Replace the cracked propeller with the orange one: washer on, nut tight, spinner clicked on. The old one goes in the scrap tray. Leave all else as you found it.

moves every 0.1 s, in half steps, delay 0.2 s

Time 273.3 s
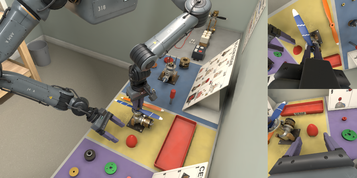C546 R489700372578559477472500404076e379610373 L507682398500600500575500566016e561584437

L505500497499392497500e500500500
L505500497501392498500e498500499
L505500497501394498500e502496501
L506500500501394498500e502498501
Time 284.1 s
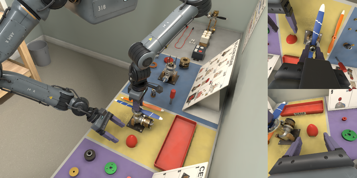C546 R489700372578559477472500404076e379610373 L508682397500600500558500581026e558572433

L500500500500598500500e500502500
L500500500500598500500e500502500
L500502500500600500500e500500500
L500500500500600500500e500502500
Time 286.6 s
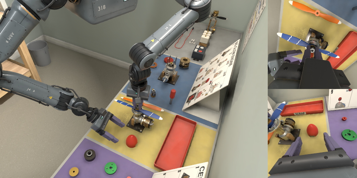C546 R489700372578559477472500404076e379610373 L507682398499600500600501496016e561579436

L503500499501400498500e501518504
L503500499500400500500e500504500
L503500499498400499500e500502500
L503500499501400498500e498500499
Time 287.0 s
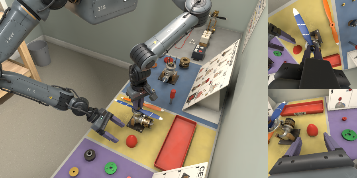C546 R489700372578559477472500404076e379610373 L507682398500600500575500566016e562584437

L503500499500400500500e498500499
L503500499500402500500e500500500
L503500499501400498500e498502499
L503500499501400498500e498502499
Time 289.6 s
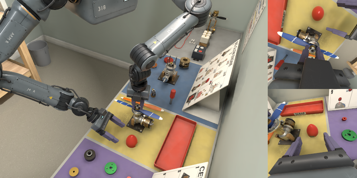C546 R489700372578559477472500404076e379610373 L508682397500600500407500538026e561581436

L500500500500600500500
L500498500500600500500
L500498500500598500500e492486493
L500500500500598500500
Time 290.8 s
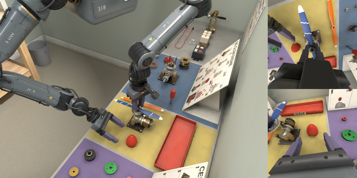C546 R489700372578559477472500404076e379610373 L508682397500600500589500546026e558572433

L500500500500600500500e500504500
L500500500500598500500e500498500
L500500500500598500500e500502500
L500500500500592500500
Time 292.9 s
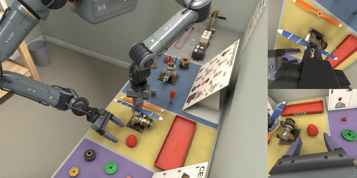C546 R489700372578559477472500404076e379610373 L508682397500600500600500506016e561580436

L500500500500402500500e501510503
L500500500500400500500
L500500500500400500500e500500500
L500500500500400500500
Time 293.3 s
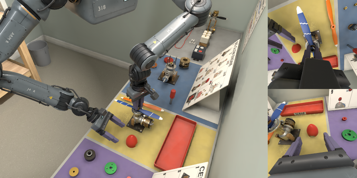C546 R489700372578559477472500404076e379610373 L508682397500600500569500573016e561584438

L500500500500400500500e499496497
L500500500500400500500e501492498
L500500500501400498500e497494497
L500500500500400500500e498502499
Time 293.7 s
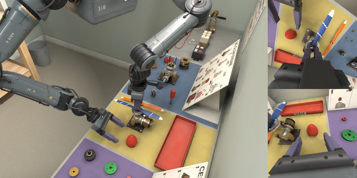C546 R489700372578559477472500404076e379610373 L508682398500600500499500600016e561583437

L501500498500400500500e500500500
L501500498500400500500e500502500
L501500498500400500500e500500500
L501500498500400500500e500502500
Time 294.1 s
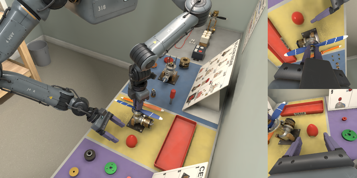C546 R489700372578559477472500404076e379610373 L508682398500600500430500572016e561584437

L501500498500400500500e500500500
L501500498500402500500
L501500498500408500500e502520507
L501500498500442500500
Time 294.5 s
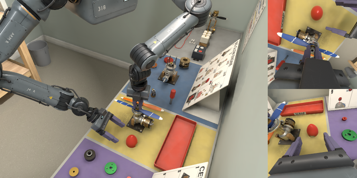C546 R489700372578559477472500404076e379610373 L508682398500600500400500504016e562585438

L501500498500480500500
hold
hold
L501500498500500500510
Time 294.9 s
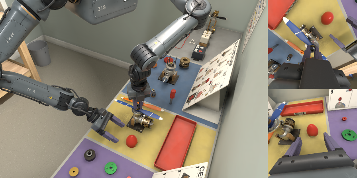C546 R489700372578559477472500404076e379610373 L507682398500600500402500478016e562587439

hold
hold
hold
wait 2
L499500502500524500500
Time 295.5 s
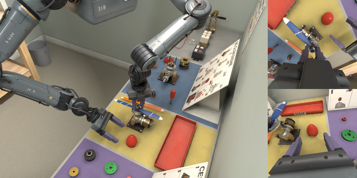C546 R489700372578559477472500404076e379610373 L508682397500600500402500478026e562587439

L500500500500564500500
L500500500500590500500
L500500500500598500500e494466487
L500500500500600500500
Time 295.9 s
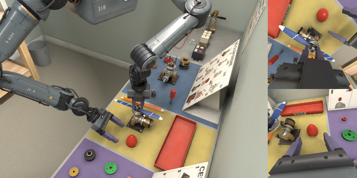C546 R489700372578559477472500404076e379610373 L508682397500600500402500519026e561584437

L500498500500600500500
L500498500500600500500e491464489
L500500500500598500500
L500500500500598500500
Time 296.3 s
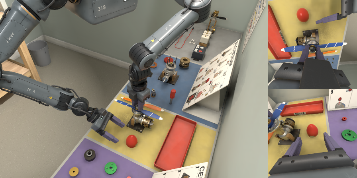C546 R489700372578559477472500404076e379610373 L508682397500600500442500582026e559576435

L500500500500600500500e492484493
L500500500500600500500e500496500
L497500501500600500500e500498500
L500500500500598500500e500502500
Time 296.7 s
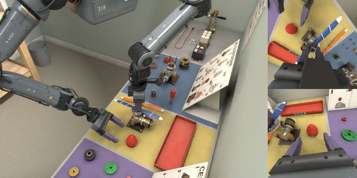C546 R489700372578559477472500404076e379610373 L508682397500600500515500599026e558572433

L500500500500600500500e500498500
L500500500500600500500e500498500
L500500500500600500500e500502500
L500500500500598500500e500502500
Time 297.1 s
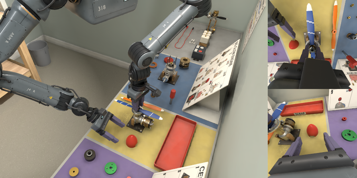C546 R489700372578559477472500404076e379610373 L507682397500600500579500561026e558572433

L500500500500598500500e500504500
L500500500500600500500e502500501
L500500500500600500500e502502501
L500500500500600500500e500500500
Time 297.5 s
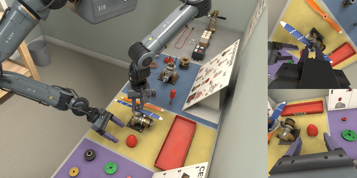C546 R489700372578559477472500404076e379610373 L508682397500600500600500491026e558572433

L500500500500600500500e500498500
L500500500500576500500
L500500500500536500500
L501498498500510500500
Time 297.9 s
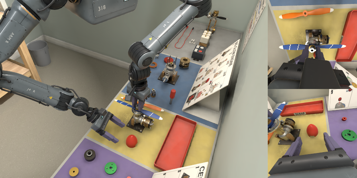C546 R489700372578559477472500404076e379610373 L507682398500600500571500429026e558571433

hold
L500500500500500500474
hold
hold
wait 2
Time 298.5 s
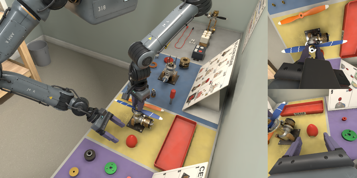C546 R489700372578559477472500404076e379610373 L508682397500600500567500426026e558571433

hold
hold
hold
L502500501500474500500
L500500500500430500500
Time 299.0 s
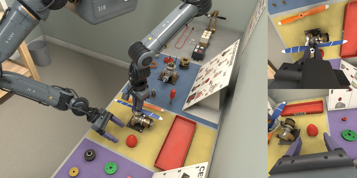C546 R489700372578559477472500404076e379610373 L507682397500600500567500426016e558571433

L500500500500402500500
L500500500500392500500
L500500500500392500500
L500500500500392500500
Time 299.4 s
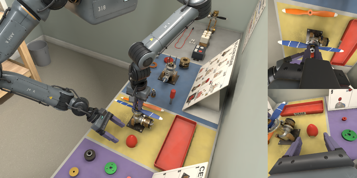C546 R489700372578559477472500404076e379610373 L507682397500600500596500472016e560578435

L500500500500390500500
L500500500500392500500e503512505
L500500500500392500500e500500500
L500500500500390500500e500498500
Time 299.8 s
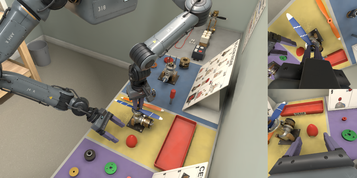C546 R489700372578559477472500404076e379610373 L508681397500600500585500552016e562584438

L500498500500390500500e500498500
L500498500500392500500e500500500
L500498500500392500500e499494497
L500498500500392500500e500500500
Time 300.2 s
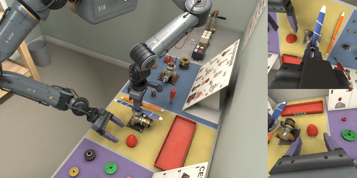C546 R489700372578559477472500404076e379610373 L508681398500600500519500598016e561584438

L500498500500392500500e500500500
L500498500500390500500e500502500
L501498498500416500500e499496497
L500496500500460500500e497486495
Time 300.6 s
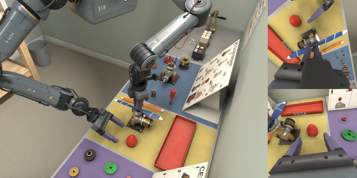C546 R489700372578559477472500404076e379610373 L508681398500600500441500580016e562584438

hold
hold
hold
hold
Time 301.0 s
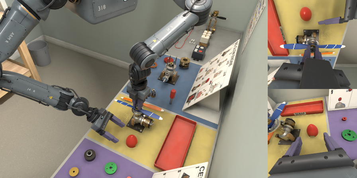C546 R489700372578559477472500404076e379610373 L508681397500600500420500561016e561582437

hold
L502478501
L509456503498500499500
L532450511489500494500e539454515
L554454520478500490500e551432524
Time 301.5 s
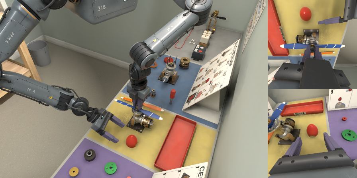C546 R489700372578559477472500404076e379610373 L508677398500600500421500561016e563579437

L574468531472500488500e562442540
L583482535468500487500
L587490536465500484500e574496567
R500496500500500500463 L587490536465500484500
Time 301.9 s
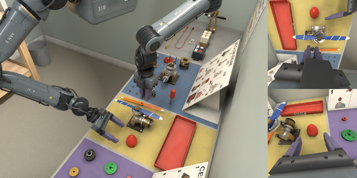C546 R489700372578559477472500404076e379610373 L521669403508598483421517559016e577568446

R500478500 L585488535465500484500
R500458500 L585486535467500485500
R500446500499500502500 L574488531470500488500
R503440503 L563490526474500489500
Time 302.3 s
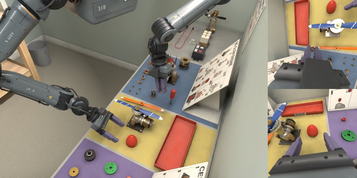C546 R489696372578559477472500404069e378607372 L540666411519589458425541552016e592568464

R504440506502500501500 L557492524476500490500e548512620
R510450514502500501500 L548492520479500493500e538510618
R518458523 L540492520483502494500e520496591
R521460526499500502500e501500498 L535492514483502494500e512488559
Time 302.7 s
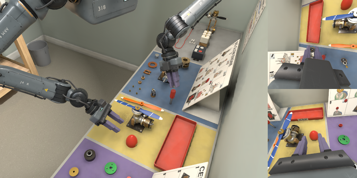C546 R489684373577560477471500404039e375600369 L554664417526577442428555542016e601570489

R528464530e511510499 L536492512483500494500e508498545
R545476553e524544510 L538490513484500492500e505524554
R558488570 L534492512485502493500e502538558
R557496574501500503500 L521496507e500526536
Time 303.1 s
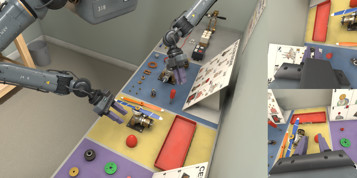C546 R495676380576561477472500404039e378604370 L562663420529569434431563535016e603571502

R549502561 L506498500496500499500e500510506
R536506542 Le499502496
R524508529
R512504515
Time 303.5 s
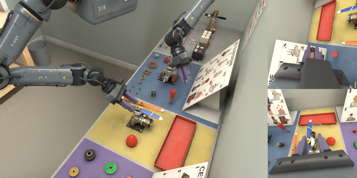C546 R507675394576561478472500404039e386619377 L566662422531565430433567532016e603574506

hold
hold
hold
R503512499
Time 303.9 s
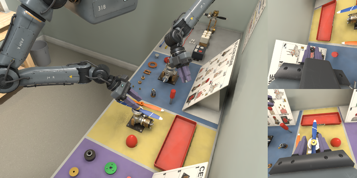C546 R509676397576561478472500404039e387621378 L566662422531565430433567532016e603574506

R505522497
R507524498
R503522499
R502514501
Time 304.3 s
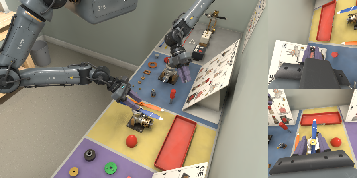C546 R510679397576561478472500404039e388622379 L566662422531565430433567532016e603574506

hold
R500500500
R498498499500500500461
hold
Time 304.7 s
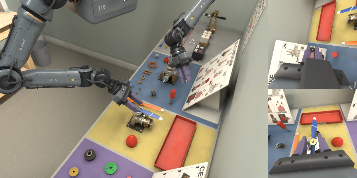C546 R510681397576561478472500404039e389623379 L566662422531565430433567532016e603574506

R500500500
hold
hold
hold
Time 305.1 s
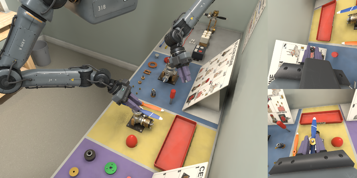C546 R510681397576561478472500404023e389623379 L566662422531565430433567532016e603574506

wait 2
R500484500
R499470497
R489470484
R472480470
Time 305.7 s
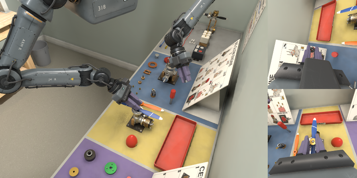C546 R510678397576561478472500404023e388622378 L566662422530565430433567532016e603574506

R457488454
R446498442
R443516438
R446538442
